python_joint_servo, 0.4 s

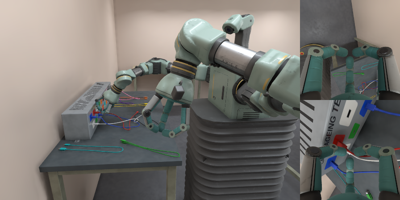R joints 97 30 -102 85 -139 77 49, 698 -184 108, 59 -6 -81, -80 10 -59, 19, tips 0 -17 132, 15 9 133, -15 9 133. L joints 132 73 -101 120 -129 125 21, 420 410 269, 36 13 -93, 87 32 38, 12, tips 0 14 132, 12 -7 132, -12 -7 133. Torso joints 277. Base. Camera 459 829 487, -4 -95 -30, -100 4 -2
right.servo_j([1.698, 0.531, -1.789, 1.490, -2.420, 1.347, 0.848])
right.gripper.move(0.019)
right.move_thumb(0.000, -0.017, 0.132)
right.move_index(0.015, 0.009, 0.133)
right.move_middle(-0.015, 0.009, 0.133)
left.servo_j([2.298, 1.282, -1.757, 2.091, -2.256, 2.175, 0.362])
left.gripper.move(0.012)
left.move_thumb(0.000, 0.014, 0.132)
left.move_index(0.012, -0.007, 0.132)
left.move_middle(-0.012, -0.007, 0.133)
torso.move(0.277)
base.move(0.000, 0.000, 0.000)

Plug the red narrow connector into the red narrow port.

right.servo_j([1.780, 0.627, -1.810, 1.681, -2.457, 1.470, 0.931])
right.gripper.move(0.016)
right.move_thumb(0.000, -0.015, 0.132)
right.move_index(0.013, 0.007, 0.133)
right.move_middle(-0.013, 0.008, 0.133)
left.gripper.move(0.013)
left.move_thumb(0.000, 0.014, 0.133)
left.move_index(0.012, -0.007, 0.133)
